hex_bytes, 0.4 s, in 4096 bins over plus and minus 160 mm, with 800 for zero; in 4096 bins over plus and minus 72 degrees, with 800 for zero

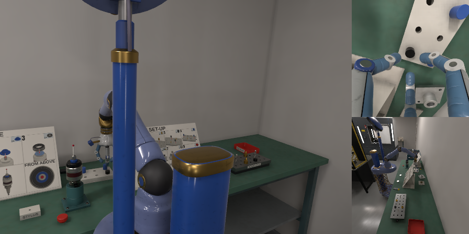R -326 546 1257, 0 100 -1, -31 0 95, 38, tips 0 -27 146, 23 13 146, -23 13 147. Base. Camera 641, 1 23 97, 100 -5 0

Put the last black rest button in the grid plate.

7ED81F82D800800800BBF800800800800800800800800800800800800
